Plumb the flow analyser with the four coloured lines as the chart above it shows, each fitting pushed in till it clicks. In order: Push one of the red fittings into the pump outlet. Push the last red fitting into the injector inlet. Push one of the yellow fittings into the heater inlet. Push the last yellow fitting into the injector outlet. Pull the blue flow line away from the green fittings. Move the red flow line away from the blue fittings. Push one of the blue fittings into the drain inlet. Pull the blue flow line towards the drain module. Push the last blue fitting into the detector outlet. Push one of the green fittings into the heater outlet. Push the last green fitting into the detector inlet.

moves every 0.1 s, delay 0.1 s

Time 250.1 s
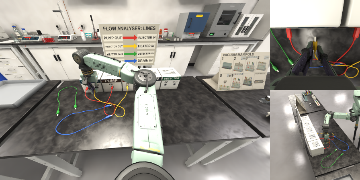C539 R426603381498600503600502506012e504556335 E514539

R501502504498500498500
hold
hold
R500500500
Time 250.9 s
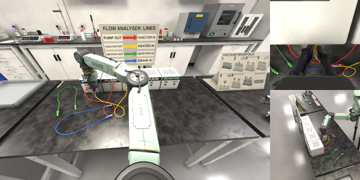C539 R426603383500600500600500506012e502556336 E514539

R499500505
R500500505
R500500505
R500500505
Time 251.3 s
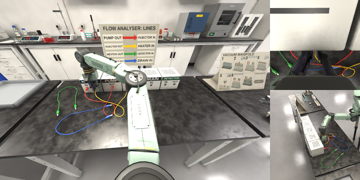C539 R425603385500600499600500506012e500557336 E514539

R500501506
R500501507
R500501508501500500500
R500501508
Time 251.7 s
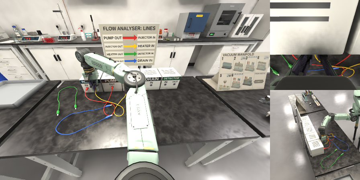C539 R425603386500600499600500506012e498557336 E514539

R500501509
R500501511
R500501512
hold
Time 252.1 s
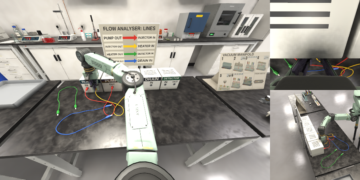C539 R425603388500600498600500507012e497558336 E514539

hold
R500501506
R500501503
R501501501
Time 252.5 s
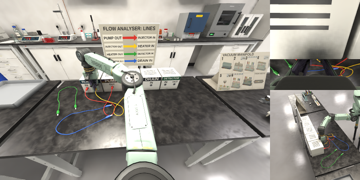C539 R425603388500600498600500507012e496558336 E514539

R501501499
hold
hold
R501500500500500500510
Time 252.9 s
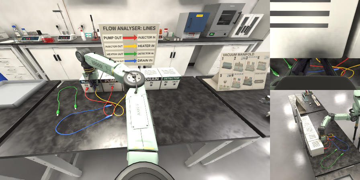C539 R425604387500600500600500507012e498558336 E514539

R501500500500500500509
hold
hold
R499500499
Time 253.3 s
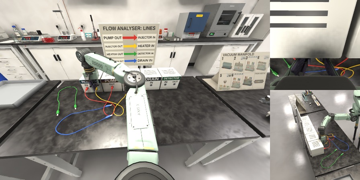C539 R426604388500600500600500507021e498558336 E514539

R499497497501500500500
R500492494502500501507
R500482488506497504500e520487498
R498475480509493506507e530482495
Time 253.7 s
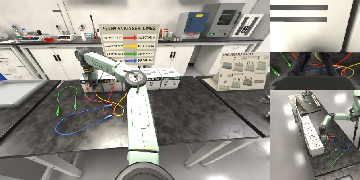C539 R426601386499600502600501507024e500557336 E514539

R493476474512482506500e532485494
R488483472513470505500e527493496
R485491472513463503500e521497497
R484496473514460501500e517501498
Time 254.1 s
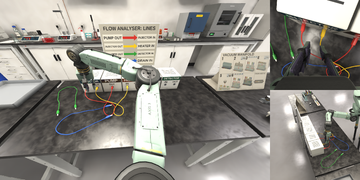C539 R422593375487597518592505539029e512551334 E514539

R484499475515461499500e513503499
R484499475515462498497e510504500
R484499475515462497500e507503500
R484499475516462495500e504500499
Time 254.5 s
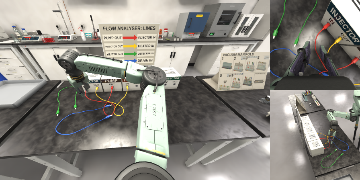C539 R415592364476593529557490581027e518552333 E514539

R484501473516462492500e498499500
R484501473515462490500e493496500
R484502474513463488500e489495500
R484504473512462486500e484494500
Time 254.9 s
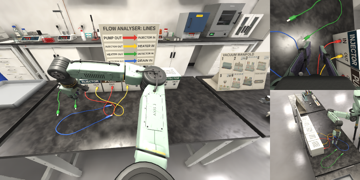C539 R408592353469589534504466594026e518551333 E514539

R484505473509462484500e480496501
R484506473507462483497e476496501
R485507473505462483500
R486507474503463483500
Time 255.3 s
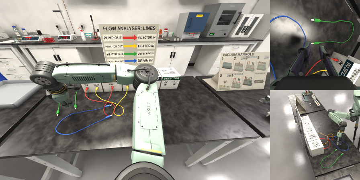C539 R402594342472592529447460575023e509549333 E514539

R486508474500463482500
R485508474498463482500e465502499
R485509474497461483500e464504498
R486509474495461485500e464506497
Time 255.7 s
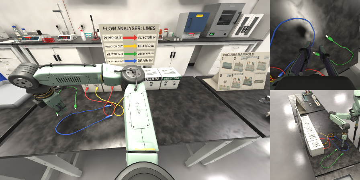C539 R396598331484597517409479535023e496550333 E514539

R486512474493461486500
R487515475493462488500
R490520481494472492500
R494524489496484496500e487514500
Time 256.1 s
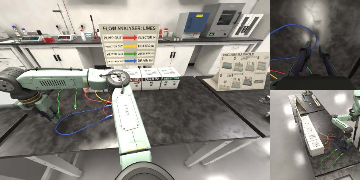C539 R390603320498600502402498482023e481555332 E514539

R498523497499493498500
R500520499
R500515500
R500510500500501501477
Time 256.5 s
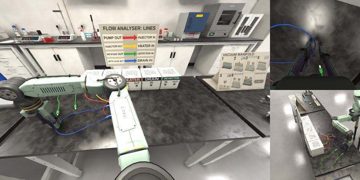C539 R389613319501600500404501472023e478561333 E514539

R500505500
hold
hold
hold
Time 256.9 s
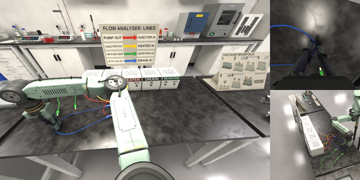C539 R389614319500600500404500473006e478561333 E514539

hold
hold
hold
hold
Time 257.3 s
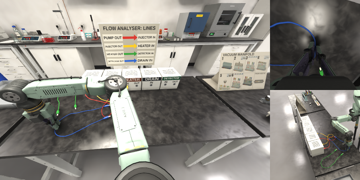C539 R389614319500600500404500473003e478561333 E514539

hold
R497500498500499500500
R493500496
R487499492500498500500
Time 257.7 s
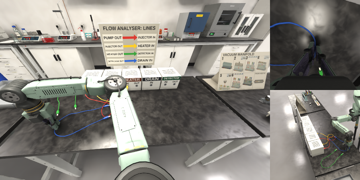C539 R388614318500600500404500472003e478561333 E514539

R482499488500498500500
R478499485500497500500e477497491
R476499484500497500500e475496489
R475499484500497500500
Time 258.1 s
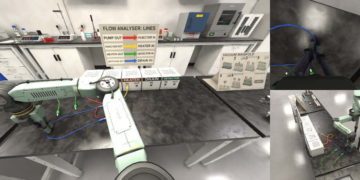C539 R381614313500600500405500469003e470562330 E514539

R475499484500497500500
R475500484500497501500
R475500484500497501500
R475501484500496500500
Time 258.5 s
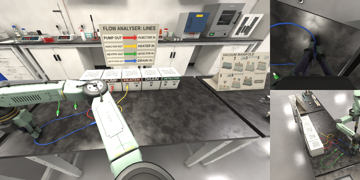C539 R370613306500600500406500465003e459561325 E514539

R476501484500496500500
R477501485500497501500e478498484
R479501486500498501500
R484500490
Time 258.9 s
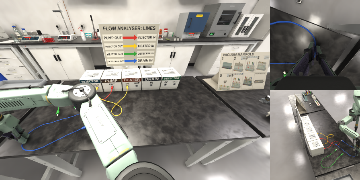C539 R359614299500600500408500460003e447562317 E514539

R491501494500499500513
R496500498
hold
hold
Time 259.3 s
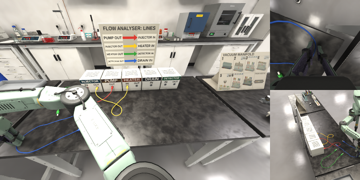C539 R357614298501600500409501459016e445562315 E514539

R500499500500500501507
R500495500500503501500
R501488500500507500509
R503478501501517501500
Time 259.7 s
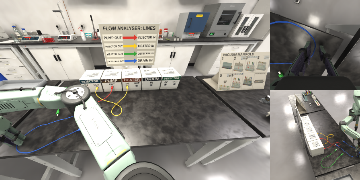C539 R357612298500600500408500462024e445562315 E514539

R507471502502527503503e512482504
R515475505502535506500e525480513
R521483506502539509500e533482519
R525490508501541511500e539485521
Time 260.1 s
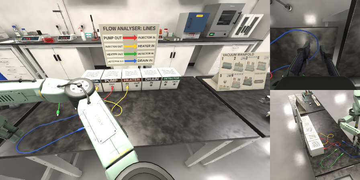C539 R361603299494600503400494503030e450555317 E514539

R526493508500541513500e541487520
R527495508499542514500e542488518
R527495507497541514500e539498518
R527495507495541514500e538507518
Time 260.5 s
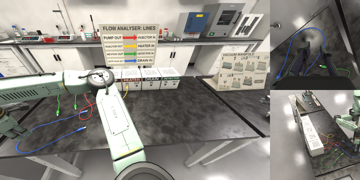C539 R372600302479597512422476558030e467549325 E514539

R526496508494540515500e537504514
R527497509492540515500
R528496508491540514500
R527497508489540513500
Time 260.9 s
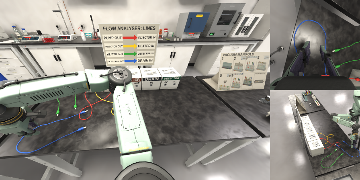C539 R383598305467592519472471592030e483551332 E514539

R527498508488540513500e534499505
R528499508487539513500e534499503
R529499508486539513500e534501502
R528499508486539512500e531504502
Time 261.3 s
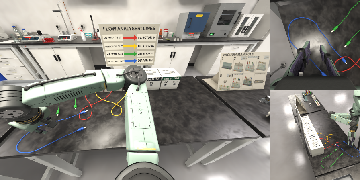C539 R395597309461589524532489594030e498551334 E514539

R528499508485539511500e529504501
R528501508485539511500e531505501
R529501508484539512500e529505498
R529501508485539511500
